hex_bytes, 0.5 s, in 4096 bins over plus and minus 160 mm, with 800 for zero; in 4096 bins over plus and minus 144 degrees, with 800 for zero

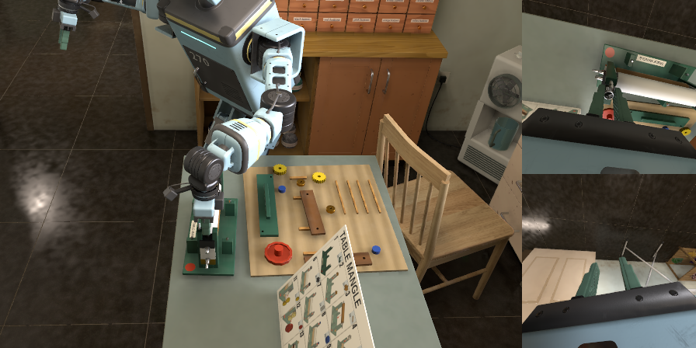R -660 824 1627, -32 94 -12, 39 1 -92, 37. L -107 959 900, 0 100 0, 0 0 100, 16. Base. Camera 1128, 2 65 76, 100 -4 0

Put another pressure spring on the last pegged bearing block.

800800800800800800AA57F67F6878800800800FFF800800800
